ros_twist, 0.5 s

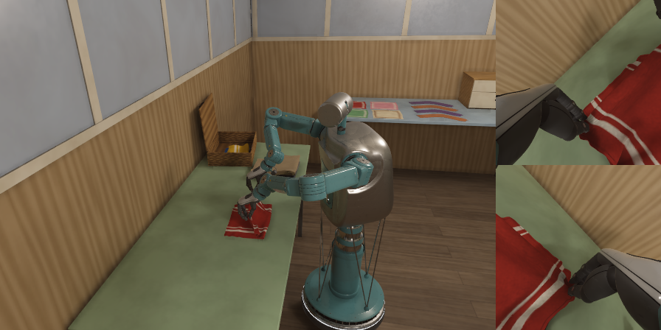R 497 -96 105, 3 -1 -100, 98 -21 3, 0, tips 15 38 125, 22 52 126, 6 51 126. L 551 145 104, 3 -1 -100, -97 25 -3, 0, tips 15 -35 124, 21 -48 125, 4 -47 126. Base. Camera 623 1562 1040, -5 -90 -43, -100 8 -3

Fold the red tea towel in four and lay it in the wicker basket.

right_twist: {linear: {x: 0.058, y: -0.014, z: -0.050}, angular: {x: 0.01, y: 0.03, z: 0.00}}
right_gripper: {position: 0.000}
right_thumb: {thumb_x: 0.000, thumb_y: 0.000, thumb_z: 0.000}
right_index: {index_x: 0.000, index_y: 0.000, index_z: 0.000}
right_middle: {middle_x: 0.000, middle_y: 0.000, middle_z: 0.000}
left_twist: {linear: {x: 0.057, y: -0.014, z: -0.049}, angular: {x: 0.02, y: 0.03, z: 0.00}}
left_gripper: {position: 0.000}
left_thumb: {thumb_x: 0.000, thumb_y: 0.000, thumb_z: 0.000}
left_index: {index_x: 0.000, index_y: 0.000, index_z: 0.000}
left_middle: {middle_x: 0.000, middle_y: 0.000, middle_z: 0.000}
cmd_vel: {linear: {x: 0.000, y: 0.000}, angular: {z: 0.000}}
